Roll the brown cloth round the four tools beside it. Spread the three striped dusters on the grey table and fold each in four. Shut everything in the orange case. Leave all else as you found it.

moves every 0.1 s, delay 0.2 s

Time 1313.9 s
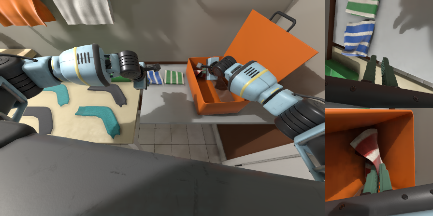C557 R565609392493567574495425566006e598562281 L479603358515587548501548412013e400546306 E509557

R500510492497500499500e503499499
R500511491496500500500
R500509492495500500500
R501508493495500500500
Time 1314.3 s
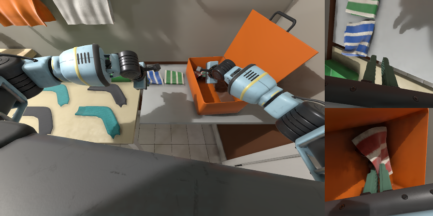C557 R565614389494570571494429570006e599562280 L479603358515587548501548412013e400546306 E509557

R501507494496500500500
R501506495497500500500
R500504497
R500502498
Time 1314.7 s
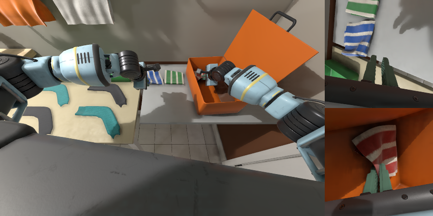C557 R566617386494574567494433574006e599563280 L479603358515587548501548412013e400546306 E509557

hold
hold
hold
hold
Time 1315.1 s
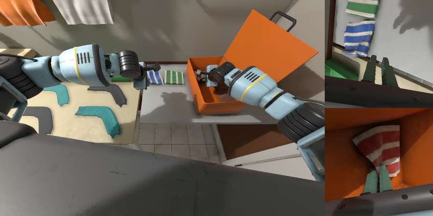C557 R565618385494575566494434575006e599563280 L479603358515587548501548412013e400546306 E509557

R500502500499500499500
R500504500
R500507500499500500500
R500509499498499500505
R499507500
R500505500499500499510
